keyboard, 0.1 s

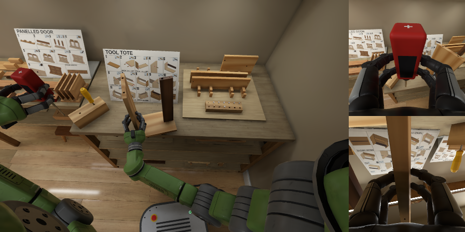R -194 645 427, -16 -1 99, -99 0 -16, 12, tips 19 -14 147, 18 14 146, -18 14 146, -18 -14 148. L -428 378 349, 20 34 92, 98 0 -21, 34, tips 19 25 146, 18 -26 145, -18 -26 145, -18 25 146. Base. Camera 1561, 0 83 56, 100 0 0

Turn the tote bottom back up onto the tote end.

R> z2 thumb 0 -1 0 index 0 1 0 middle 0 1 0 ring 0 -2 0 L> x15
